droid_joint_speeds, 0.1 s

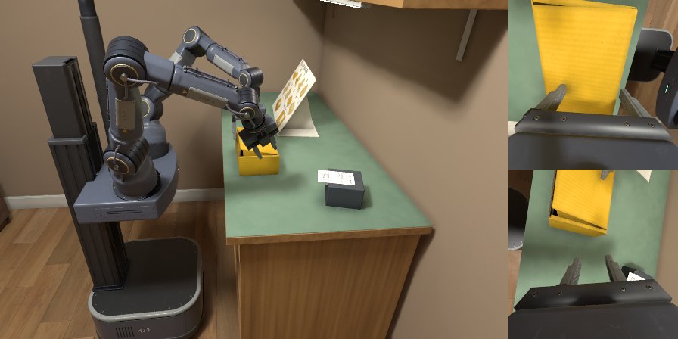R joints 20 14 19 102 1 45 -113, 499 -200 142, 35 40 -85, 87 20 45, 46. L joints -12 42 28 85 -35 75 -40, 466 13 100, -2 0 -100, -100 1 2, 102. Torso joints 426. Base. Camera 330 -1160 626, 12 86 -50, 99 -12 2

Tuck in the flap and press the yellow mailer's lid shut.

[0.31, 0.30, -0.07, -0.39, 0.66, 0.44, 0.32, 0.61, 0.03, 0.13, 0.01, -0.19, 0.10, 0.22, -0.14, 0.07, 0.000, 0.000, 0.000, 0.00]
